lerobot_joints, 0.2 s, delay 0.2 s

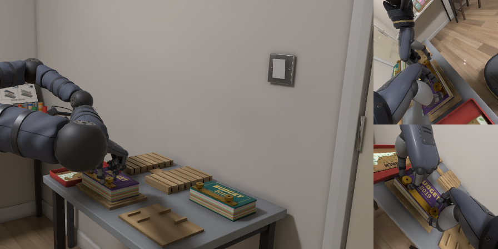R joints 81 51 -90 127 51 -65 56, 470 -111 77, 0 -1 -100, 89 46 0, 17, tips 16 24 124, 15 70 125, 7 43 68, -10 41 60, -21 39 55. L joints 96 34 -107 109 102 -40 -19, 448 8 77, 1 0 -100, -6 100 0, 16, tips 15 -25 124, 16 -68 125, 7 -43 67, -10 -41 58, -22 -39 53. Torso joints 601. Base. Camera 104 -1150 482, 50 84 -21, 86 -51 4
{"right_j1.pos": 80.6, "right_j2.pos": 50.6, "right_j3.pos": -89.5, "right_j4.pos": 126.8, "right_j5.pos": 51.1, "right_j6.pos": -65.5, "right_j7.pos": 56.0, "right_grip.pos": 18, "right_thumb_x.pos": 16.2, "right_thumb_y.pos": 24.1, "right_thumb_z.pos": 124.3, "right_index_x.pos": 15.0, "right_index_y.pos": 69.8, "right_index_z.pos": 124.9, "right_middle_x.pos": 6.8, "right_middle_y.pos": 43.2, "right_middle_z.pos": 68.4, "right_ring_x.pos": -10.2, "right_ring_y.pos": 41.4, "right_ring_z.pos": 59.7, "right_little_x.pos": -21.4, "right_little_y.pos": 39.4, "right_little_z.pos": 54.6, "left_j1.pos": 96.3, "left_j2.pos": 34.3, "left_j3.pos": -106.6, "left_j4.pos": 108.8, "left_j5.pos": 102.0, "left_j6.pos": -40.3, "left_j7.pos": -19.1, "left_grip.pos": 17, "left_thumb_x.pos": 14.8, "left_thumb_y.pos": -24.8, "left_thumb_z.pos": 124.3, "left_index_x.pos": 15.7, "left_index_y.pos": -68.5, "left_index_z.pos": 125.2, "left_middle_x.pos": 6.5, "left_middle_y.pos": -43.5, "left_middle_z.pos": 67.3, "left_ring_x.pos": -9.9, "left_ring_y.pos": -40.5, "left_ring_z.pos": 58.4, "left_little_x.pos": -21.6, "left_little_y.pos": -39.3, "left_little_z.pos": 53.1, "t1.pos": 601.2, "forward.pos": 0.0, "left.pos": 0.0, "turn_left.pos": 0.0}

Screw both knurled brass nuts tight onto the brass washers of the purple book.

{"right_j1.pos": 83.5, "right_j2.pos": 53.6, "right_j3.pos": -92.2, "right_j4.pos": 118.9, "right_j5.pos": 75.4, "right_j6.pos": -49.2, "right_j7.pos": 12.4, "right_grip.pos": 19, "right_thumb_x.pos": 15.9, "right_thumb_y.pos": 23.8, "right_thumb_z.pos": 124.3, "right_index_x.pos": 15.0, "right_index_y.pos": 70.0, "right_index_z.pos": 124.9, "right_middle_x.pos": 5.8, "right_middle_y.pos": 43.8, "right_middle_z.pos": 73.6, "right_ring_x.pos": -10.3, "right_ring_y.pos": 40.6, "right_ring_z.pos": 64.8, "right_little_x.pos": -21.5, "right_little_y.pos": 39.6, "right_little_z.pos": 56.4, "left_j1.pos": 101.8, "left_j2.pos": 33.2, "left_j3.pos": -113.6, "left_j4.pos": 118.8, "left_j5.pos": 66.2, "left_j6.pos": -39.1, "left_j7.pos": 40.5, "left_grip.pos": 19, "left_thumb_x.pos": 14.9, "left_thumb_y.pos": -24.1, "left_thumb_z.pos": 124.4, "left_index_x.pos": 14.7, "left_index_y.pos": -69.9, "left_index_z.pos": 124.8, "left_middle_x.pos": 6.5, "left_middle_y.pos": -43.5, "left_middle_z.pos": 72.7, "left_ring_x.pos": -10.1, "left_ring_y.pos": -40.3, "left_ring_z.pos": 63.4, "left_little_x.pos": -21.4, "left_little_y.pos": -39.0, "left_little_z.pos": 57.6, "t1.pos": 605.3, "forward.pos": 0.0, "left.pos": 0.0, "turn_left.pos": 0.0}
